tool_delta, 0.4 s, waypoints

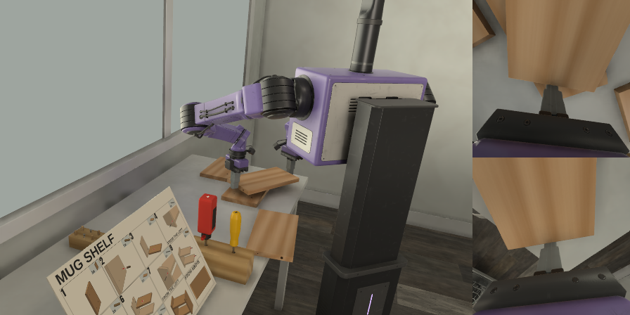R 292 644 1638, 1 100 1, -59 0 81, 0. L 41 645 1453, -1 100 -1, 60 0 -80, 0. Base. Camera 1458, 3 34 94, 100 -7 0

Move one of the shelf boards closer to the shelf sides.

R490486479500502485501 L530550476500502487500
